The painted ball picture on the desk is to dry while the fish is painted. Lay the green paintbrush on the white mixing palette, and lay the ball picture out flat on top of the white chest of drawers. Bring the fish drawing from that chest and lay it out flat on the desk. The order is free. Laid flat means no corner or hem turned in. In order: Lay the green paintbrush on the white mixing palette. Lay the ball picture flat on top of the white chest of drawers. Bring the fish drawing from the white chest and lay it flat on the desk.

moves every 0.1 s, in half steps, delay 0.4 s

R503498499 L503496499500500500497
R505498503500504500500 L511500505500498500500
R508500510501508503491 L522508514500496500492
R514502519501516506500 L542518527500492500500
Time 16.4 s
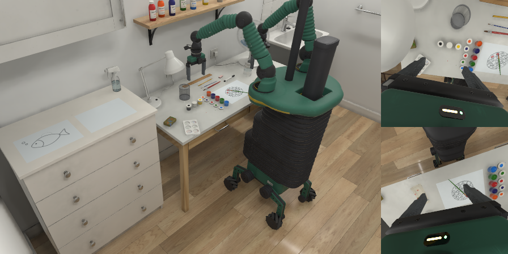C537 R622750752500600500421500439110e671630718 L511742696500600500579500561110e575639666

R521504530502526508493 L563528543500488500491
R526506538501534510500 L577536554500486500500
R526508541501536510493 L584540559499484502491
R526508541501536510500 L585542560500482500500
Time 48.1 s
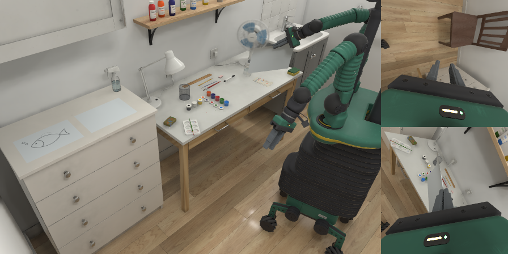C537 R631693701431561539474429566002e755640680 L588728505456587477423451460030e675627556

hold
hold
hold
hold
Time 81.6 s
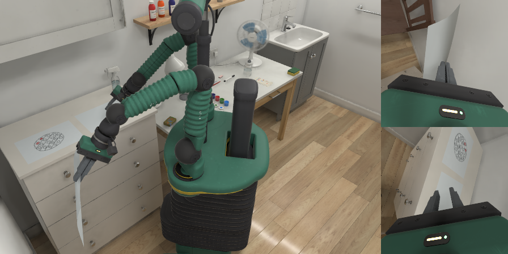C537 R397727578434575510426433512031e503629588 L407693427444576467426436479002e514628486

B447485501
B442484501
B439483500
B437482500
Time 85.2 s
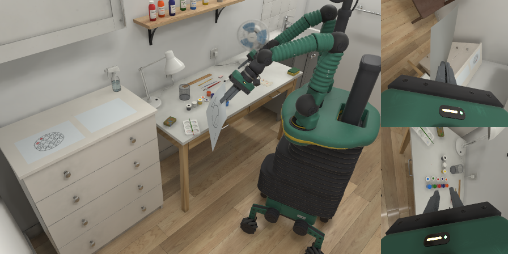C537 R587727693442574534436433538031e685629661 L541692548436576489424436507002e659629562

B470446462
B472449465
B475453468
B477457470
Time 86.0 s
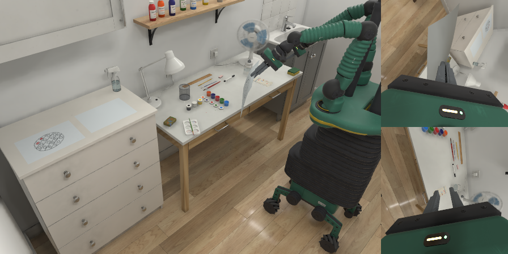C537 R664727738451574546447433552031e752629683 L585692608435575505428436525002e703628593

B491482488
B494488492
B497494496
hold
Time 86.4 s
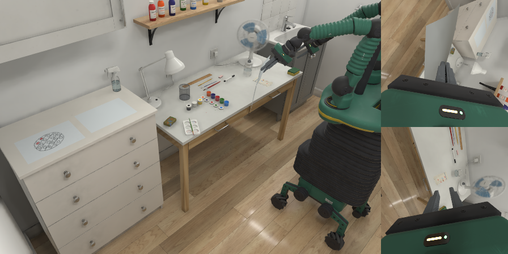C537 R687727747455574550451433555031e773629687 L600692623435575509430436530002e717628601

hold
hold
hold
hold
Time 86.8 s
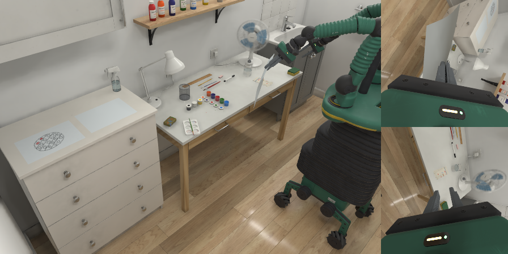C537 R695727750456574550452433556031e781629688 L605692627435575511430436532002e723628603

hold
hold
hold
hold
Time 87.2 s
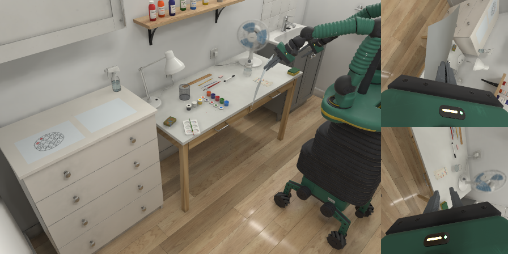C537 R694727749456574551452433556031e781629688 L604692627436576511430436531002e723628603

hold
hold
hold
hold
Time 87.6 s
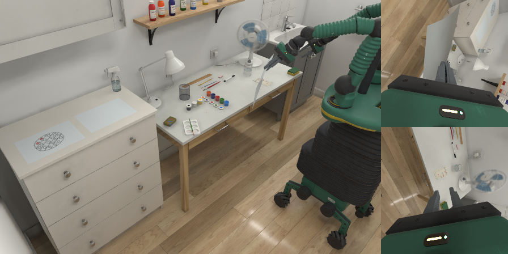C537 R694727749456574551452433556031e781629688 L604692627435576511430436531002e723628603

hold
hold
hold
hold
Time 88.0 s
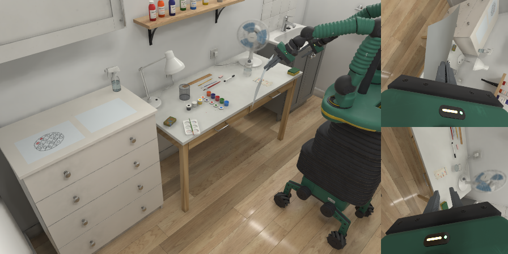C537 R694727749456574551452433556031e781629688 L604692627435576511430436531002e723628603

Le497500486
L502498501
L497500512502502501500
L489504528505504503500
L478510557509508504500
L468516579511512505500
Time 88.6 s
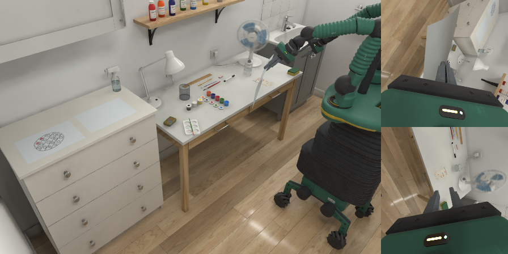C537 R694727749456574551452433556031e781629688 L604692627435576511430436531002e723628602

L462520592515514507500
L461520598516516508500
L464522600516514508500
L470526602515512507500
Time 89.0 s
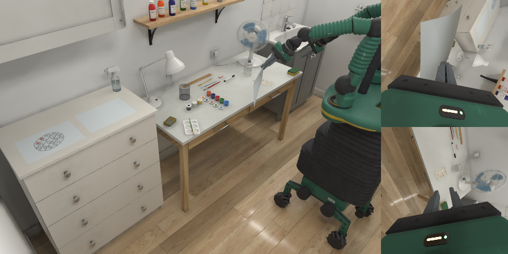C537 R694727749456574551452433556031e781629688 L600694636435574517432433531002e719628602

L479530603515512507500
L483532603513512509500
L486534603513510509500
L492536604512508508500
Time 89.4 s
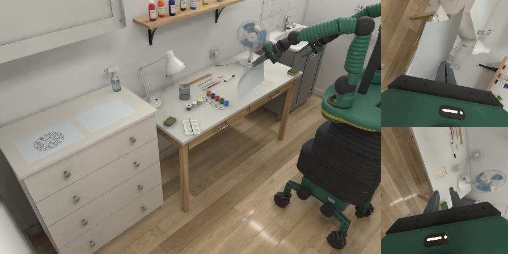C537 R694727749456574551452433556031e781629688 L593699654434570529438428531002e706627606

L499540602511506509500
L506544599510506511500
L510548595508506510500
L512550593508506510500
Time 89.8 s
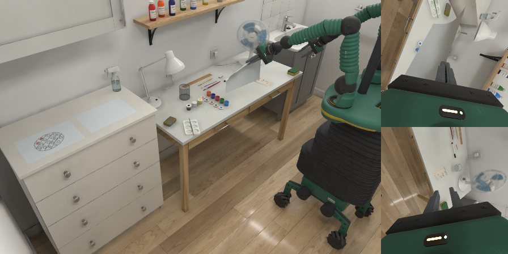C537 R694727749456574551452433556031e781629688 L588708679434563541444422528002e693629612

L518552590505506510500
L526554586505504510500
L532556580504504512500
L537560576503504514500
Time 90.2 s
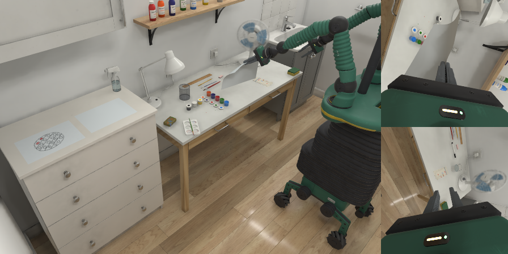C537 R694727749456574551452433556031e781629687 L588718700433556548449418526002e687634627

L543560573502504516500
L549562567501504517500
L554562561501504520500e533566578
L555564555500504519500e535570572
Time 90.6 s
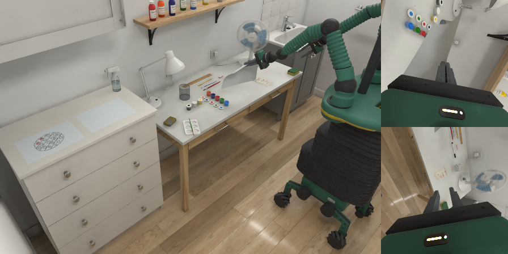C537 R694727749456574551452433556031e781629687 L593729716431551551455414525002e685642644

L545570545500504514500e513570558
L532576535500504512500e497572548
L516584520
L507588504
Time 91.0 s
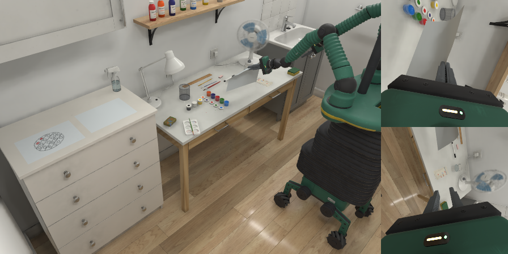C537 R694727749456574551452433556031e781629687 L604745733426541554468409526002e690654661

L510586488502500501500
L523582472e476560518
L535576461e480550513
L538574456502502501500e493552515
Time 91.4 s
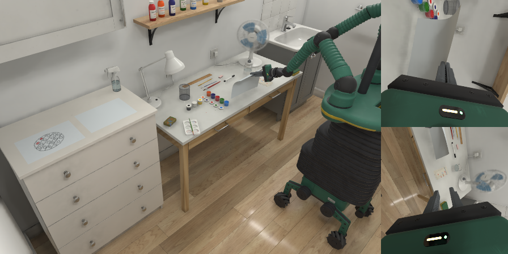C537 R694727749456574551452433556031e781629687 L610760739425536555475407527002e691669672

L537572457503502502500
L533570459506500506500e496572514
L529566466509500508500e495582511
L523562472511500509500
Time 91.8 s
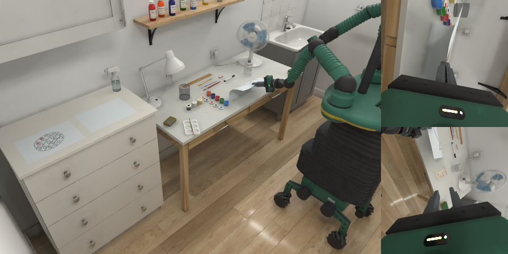C537 R694727749456574551452433556031e781629687 L614778735424535555476407526002e687682676

L517554480509500508500
L511546486506500506500
L505532492503500502500
L503518495502500501500
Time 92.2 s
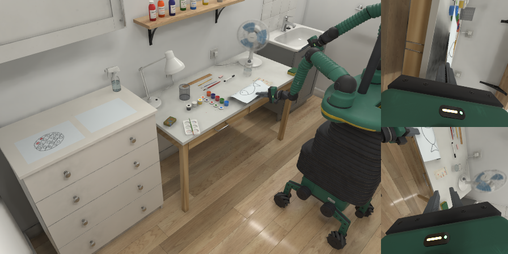C537 R694727749456574551452433556031e781629687 L622796726423529557480404522002e687697679

L501506498
hold
hold
hold
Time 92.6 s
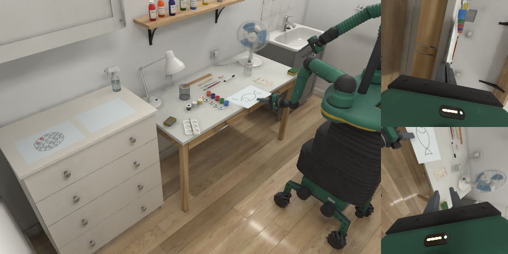C537 R694727749456574551452433556031e781629687 L624805724422524558483403518002e688710680

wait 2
L501496498500500500540
L501496498500500500540
L501498498500500500540
L501498498500500500532
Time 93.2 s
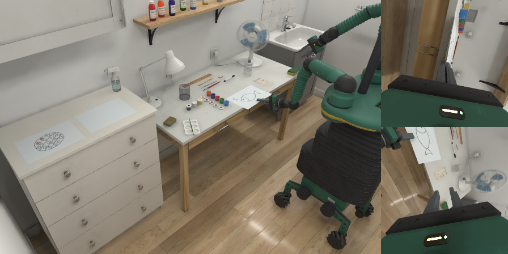C537 R694727749456574551452433556031e781629687 L624805724422524558484403518002e688712680

hold
hold
hold
hold
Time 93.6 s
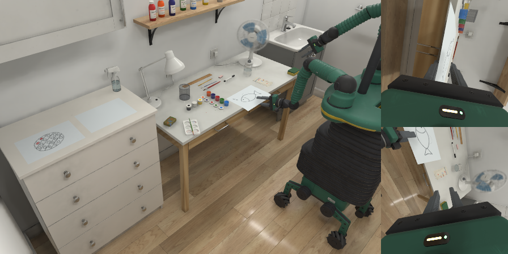C537 R694727749456574551452433556031e781629687 L624805724422524558483403518042e688711680

L504496493
L516496486e494500498
L530498476
L542496465e500498500
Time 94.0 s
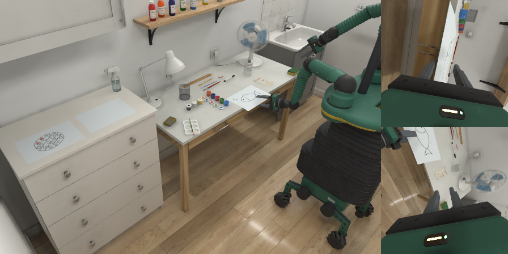C537 R694727749456574551452433556031e781629687 L624805724422524558483403518054e688711680

L543486466499500494500e499478502
L532470473496500488500
L516454486492500483500
L503446499490498479500
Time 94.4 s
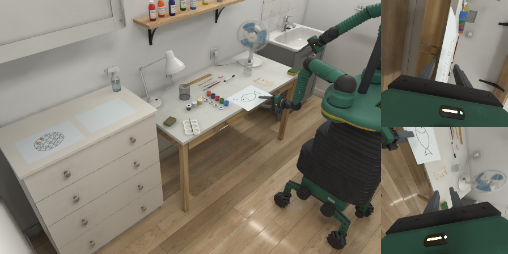C537 R694727749456574551452433556031e781629687 L627805722422524558483403518054e687711680

L486452515491498480500
L464470529494498487500
L451486542
L445494548
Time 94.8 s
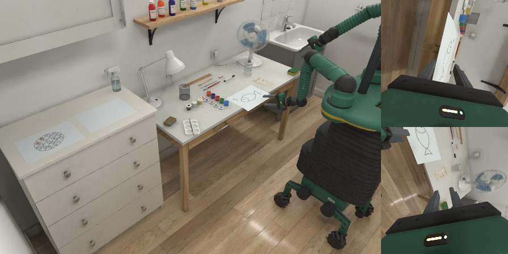C537 R694727749456574551452433556031e781629687 L634799716425534557474406522054e687700680

L447496549
L450498544
L462506533
L478516519
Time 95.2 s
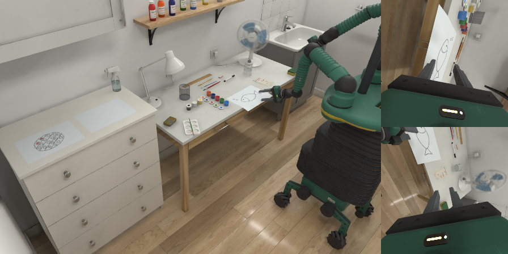C537 R694727749456574551452433556031e781629687 L627794724427542554466409525054e682688676

L491522506
L498518499
L496510502
L492506509
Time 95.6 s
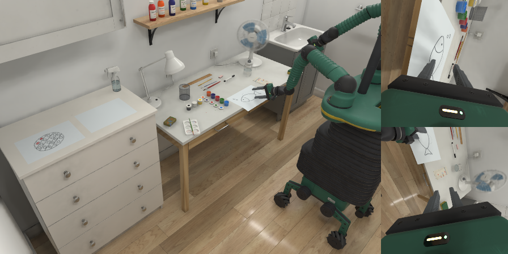C537 R694727749456574551452433556031e781629687 L617795732427542554467409525054e678691676

L480506520
L469506533e499520502
L462506540
L461506542
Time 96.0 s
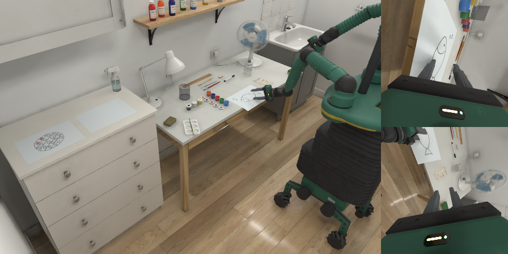C537 R694727749456574551452433556031e781629687 L616798733427541555467409525054e678695676

L460506541
L461506539
L464506534
L474506526
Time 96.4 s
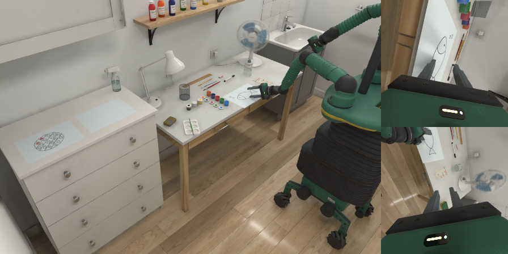C537 R695727749456574551452433556031e781629687 L609798741427541555467409525054e677698676

L486504515
hold
hold
hold
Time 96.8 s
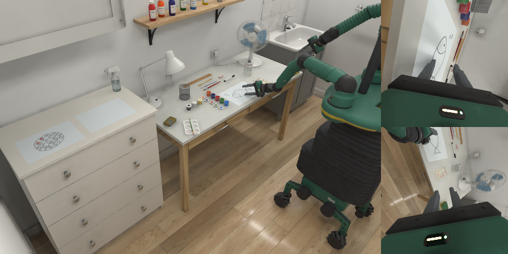C537 R694727749456574551452433556031e781629687 L602798749427541554467409525054e675704675

L499496497
L499486497
L504464493
L511444486
L523430475
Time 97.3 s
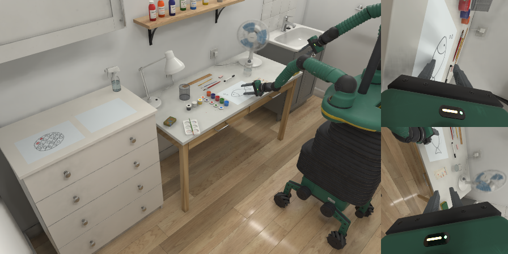C537 R694727749456574551452433556031e781629687 L600798750427542555467409525054e674706675

L534426462
L542424453e525406487
L548424448
L548426448
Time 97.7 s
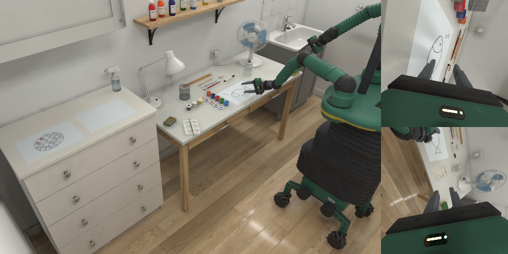C537 R694727750456574551452433556031e781629687 L601792749428542555466409525054e674698675

L543434452
L531450463
L521466475
L510482488
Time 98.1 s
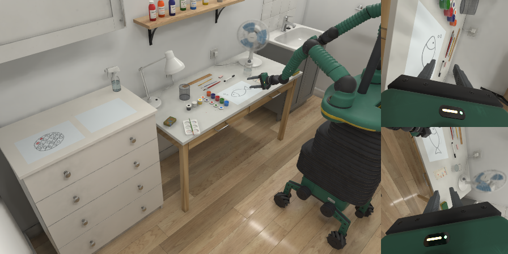C537 R694727749456574551452433556031e781629687 L610777740428542555466409525054e678679672

L503492495
hold
hold
hold
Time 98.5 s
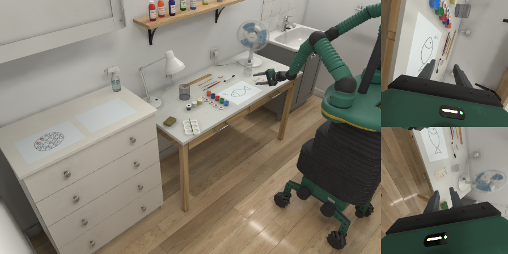C537 R694727749456574551452433556031e781629687 L617766733428542555466409525054e682666667

hold
hold
hold
hold
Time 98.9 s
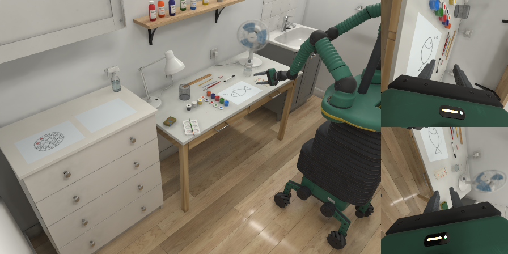C537 R694727749456574551452433556031e781629687 L617766732428542555466409525054e683665667

hold
hold
hold
hold
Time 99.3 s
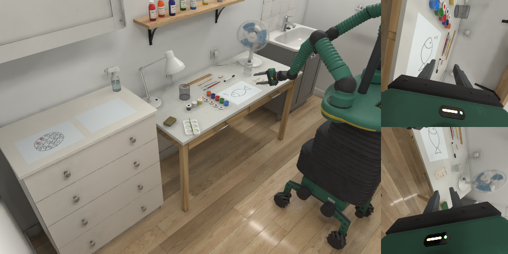C537 R694727749456574551452433556031e781629687 L617766732427542555466409525054e683665667

done
